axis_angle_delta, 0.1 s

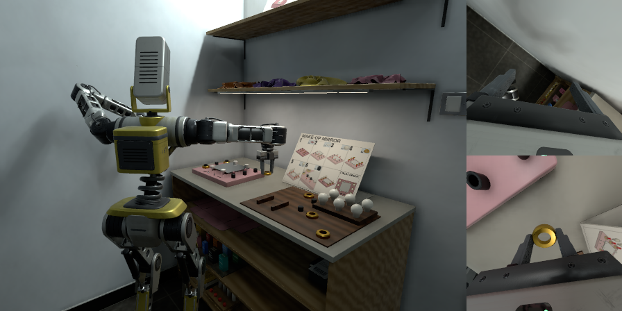R 431 -464 69, -1 0 -100, 51 -86 -1, 46. L 393 286 169, 12 32 -94, 94 -34 0, 110. Base. Camera -1018 -482 493, 96 14 -22, 14 -99 -1

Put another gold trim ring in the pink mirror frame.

right position: 4.5 2.8 0.6; rotation: -0.08 -0.10 0.99 3.3; gripper: 3.6
left position: 0.0 0.0 0.0
base: 0.0 0.0 0.0
